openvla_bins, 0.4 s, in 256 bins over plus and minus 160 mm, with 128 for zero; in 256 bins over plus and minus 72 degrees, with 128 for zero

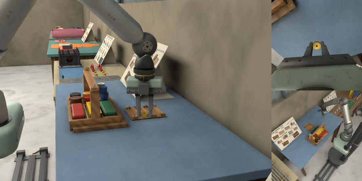R 29 75 926, 1 96 28, 100 2 -9, 27. Base. Camera 441, 0 -96 -28

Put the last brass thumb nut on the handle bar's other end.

73 86 156 128 110 123 0 128 128 128
